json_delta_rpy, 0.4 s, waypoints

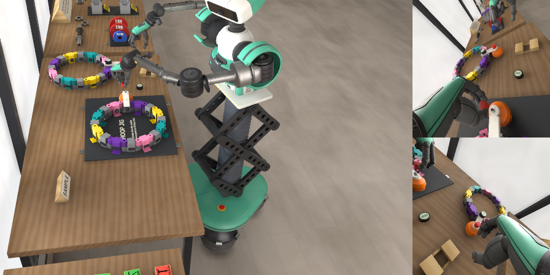R 298 -531 147, 2 2 -100, 98 -18 1, 37, tips 15 21 124, 23 73 126, 6 73 126, -10 40 66, -21 39 60. L 480 -250 118, 0 -3 -100, -22 97 -3, 13, tips 15 -32 124, 24 -59 126, 5 -59 125, -10 -43 56, -22 -42 51. Base. Camera 1001 1449 1187, -40 -68 -62, -89 45 8

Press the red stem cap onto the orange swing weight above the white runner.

{"right": {"position": {"x": 0.0, "y": 0.6, "z": 0.3}, "thumb": {"thumb_x": 0.1, "thumb_y": 0.0, "thumb_z": 0.0}, "index": {"index_x": 0.1, "index_y": -0.3, "index_z": 0.0}, "middle": {"middle_x": 0.0, "middle_y": -0.3, "middle_z": 0.0}, "ring": {"ring_x": 0.0, "ring_y": 0.0, "ring_z": 0.1}, "little": {"little_x": 0.3, "little_y": 0.0, "little_z": 0.1}}, "left": {"position": {"x": 1.3, "y": 1.0, "z": -0.4}, "rotation": {"roll": 0.0, "pitch": 0.0, "yaw": -0.1}, "grip": 0.00, "thumb": {"thumb_x": 1.9, "thumb_y": -14.9, "thumb_z": -4.5}, "index": {"index_x": -1.9, "index_y": 9.1, "index_z": -3.2}, "middle": {"middle_x": 0.0, "middle_y": 6.0, "middle_z": -2.6}, "ring": {"ring_x": -0.5, "ring_y": 0.4, "ring_z": 0.4}, "little": {"little_x": 0.4, "little_y": 0.1, "little_z": 0.2}}, "base": {"forward": 0.0, "left": 0.1, "turn_left": 0.0}}
